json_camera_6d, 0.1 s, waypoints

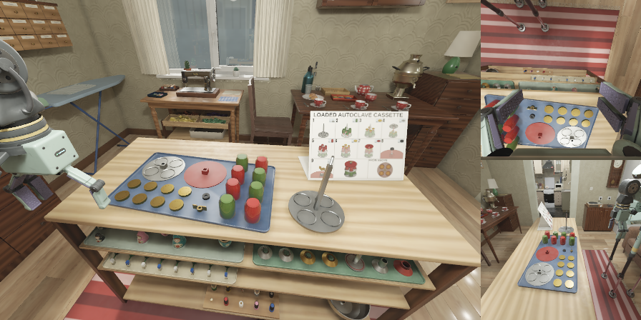R -326 85 372, 0 82 57, -100 -4 6, 120. Base. Camera 560, 0 -82 -57
{"arm": {"position": [-0.326, 0.085, 0.372], "rotation": [-0.072, 0.567, -0.820, -0.997, -0.041, 0.059], "gripper": 0.120}, "base": [0.000, 0.000, 0.000]}

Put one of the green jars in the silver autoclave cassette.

{"arm": {"position": [-0.326, 0.085, 0.372], "rotation": [-0.072, 0.567, -0.820, -0.997, -0.041, 0.059], "gripper": 0.120}, "base": [0.000, 0.000, 0.000]}
